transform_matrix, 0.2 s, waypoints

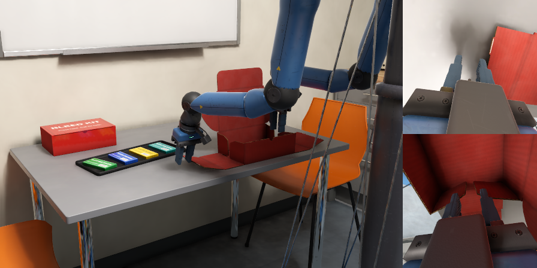R 468 -107 819, 0 1 -100, 100 -3 0, 37. L 482 328 769, 31 -1 -95, -3 -100 0, 29. Base. Camera -744 1088 1265, 79 -54 -27, -57 -83 0
right matrix: 0.029 1.000 -0.003 0.468 1.000 -0.029 0.006 -0.107 0.006 -0.003 -1.000 0.819; gripper: 0.037
left matrix: 0.950 -0.031 0.312 0.482 -0.029 -1.000 -0.010 0.328 0.312 0.001 -0.950 0.769; gripper: 0.029
base: 0.000 0.000 0.000

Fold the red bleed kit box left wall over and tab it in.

right matrix: 0.031 0.999 -0.013 0.468 1.000 -0.031 0.003 -0.109 0.003 -0.013 -1.000 0.810; gripper: 0.039
left matrix: 0.951 -0.026 0.309 0.482 -0.024 -1.000 -0.011 0.320 0.309 0.003 -0.951 0.752
